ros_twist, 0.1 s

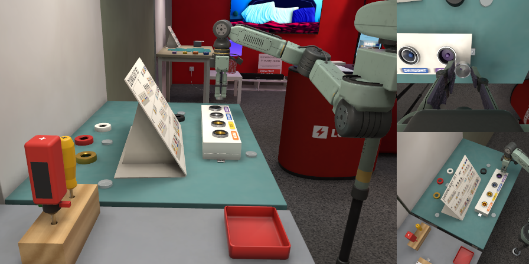R 579 -468 120, 0 -1 -100, 1 -100 1, 34. Base. Camera 676 838 413, -1 -94 -34, -100 0 3

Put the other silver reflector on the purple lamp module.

twist: {linear: {x: 0.073, y: 0.106, z: -0.011}, angular: {x: 0.00, y: 0.00, z: 0.00}}
gripper: {position: 0.028}
cmd_vel: {linear: {x: 0.000, y: 0.000}, angular: {z: 0.00}}
